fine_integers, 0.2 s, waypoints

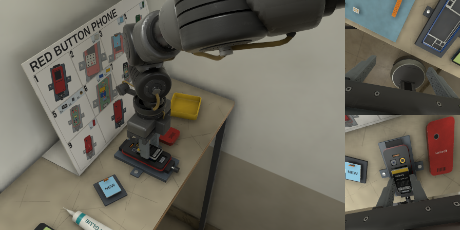R 552 -282 55, 0 0 -100, -23 -97 0, 33. L 571 225 117, 0 0 -100, 0 -100 0, 110. Base. Camera 386 209 654, 17 -71 -69, -96 -26 4
55188,-28187,5546,-31179,3678,-70,3294,57061,22505,11712,-31414,-2,8,11000,0,0,0

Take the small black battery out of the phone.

53464,-30045,6530,-31212,3699,10,2462,57007,22600,11651,-31417,-1,1,11000,16,0,-2
